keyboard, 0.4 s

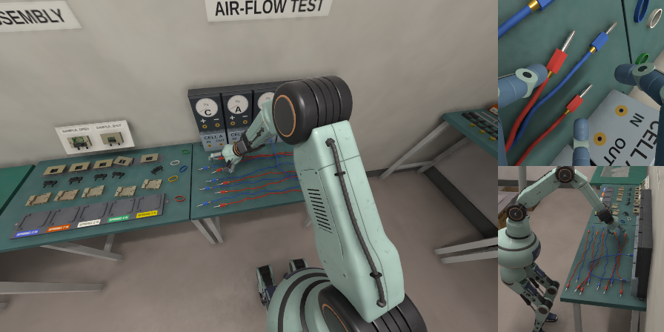R -140 640 493, -63 75 19, -46 -56 69, 73, tips 0 -44 147, 38 22 146, -38 22 147. Base. Head -10 54. Camera 693, 0 81 59, 100 0 0

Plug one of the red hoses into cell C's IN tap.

> a3 r1 w12 i6 e10 l9 x1
